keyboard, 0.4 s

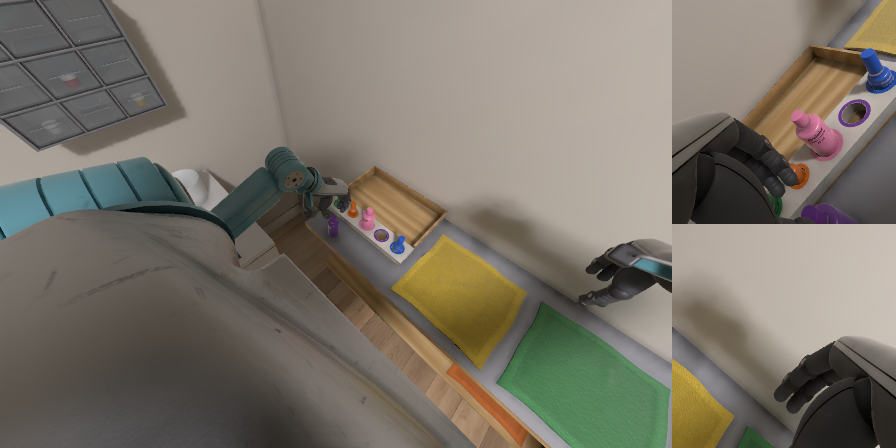R 411 346 128, 0 100 0, 72 0 70, 50, tips 15 14 124, 21 79 125, 4 79 125. L -3 494 394, 0 100 0, -82 0 -58, 30, tips 15 -24 124, 21 -69 125, 4 -69 125. Base. Camera 582, 0 82 58, 100 0 0

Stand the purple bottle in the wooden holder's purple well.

R> x1 L> a1 f8 s2
